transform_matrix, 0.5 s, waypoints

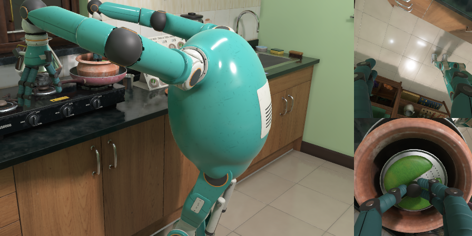R 622 -191 239, -1 0 -100, -55 84 1, 18, tips 0 -19 145, 12 16 146, -12 18 147. L 353 509 298, 0 0 -100, 0 -100 0, 126, tips 0 75 145, 12 -74 147, -12 -74 147. Base. Camera -427 1383 661, 35 -87 -36, -92 -38 3
right matrix: -0.838 -0.546 -0.009 0.622 -0.546 0.838 0.003 -0.191 0.006 0.007 -1.000 0.239; gripper: 0.018; thumb: 0.000 -0.019 0.145; index: 0.012 0.016 0.146; middle: -0.012 0.018 0.147
left matrix: 1.000 -0.001 0.004 0.353 -0.001 -1.000 -0.001 0.509 0.004 0.001 -1.000 0.298; gripper: 0.126; thumb: 0.000 0.075 0.145; index: 0.012 -0.074 0.147; middle: -0.012 -0.074 0.147
base: 0.000 0.000 0.000

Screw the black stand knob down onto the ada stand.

right matrix: -0.874 0.486 -0.003 0.621 0.486 0.874 0.003 -0.188 0.004 0.001 -1.000 0.238; gripper: 0.003; thumb: 0.000 -0.003 0.138; index: 0.012 0.006 0.142; middle: -0.012 0.005 0.142
